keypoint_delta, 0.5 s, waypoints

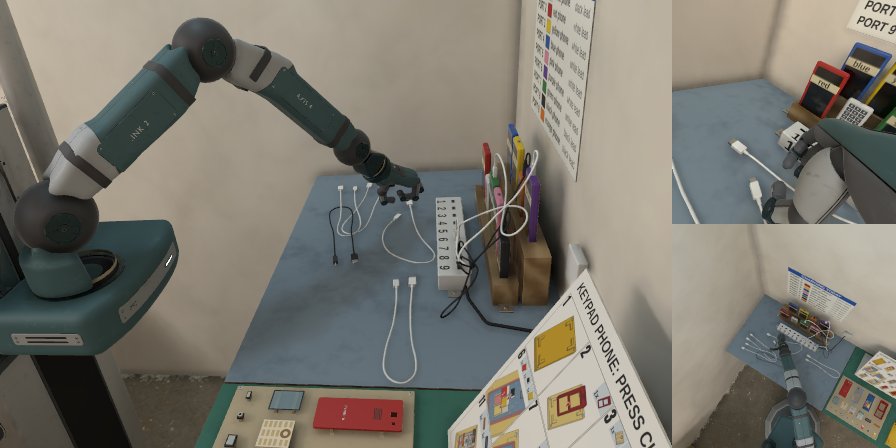R 90 555 1140, -6 93 36, 99 0 15, 10, tips 18 29 106, 17 65 108, 6 44 74. Base. Camera 606, -5 46 89, 99 11 0

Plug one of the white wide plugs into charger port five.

R519515557495499501504499503t500499501i500500500m500501500
